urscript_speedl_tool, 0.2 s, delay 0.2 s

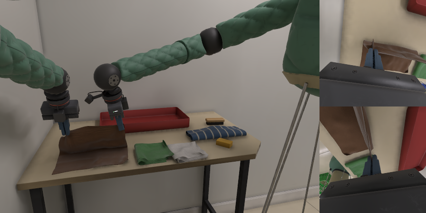R -149 308 795, 11 95 30, -23 -26 94, 2. L -339 309 748, -7 95 32, 98 0 21, 3. Base. Camera 417, 0 28 96, 100 0 0

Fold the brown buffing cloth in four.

speedl(in_tool([0.005, -0.083, 0.022, -0.27, 0.00, 0.03]), a=5) # right
rq_move(242) # right
speedl(in_tool([-0.086, 0.003, 0.019, 0.01, 0.36, 0.00]), a=5) # left
rq_move(243) # left
set_base([0.000, 0.000, 0.00])
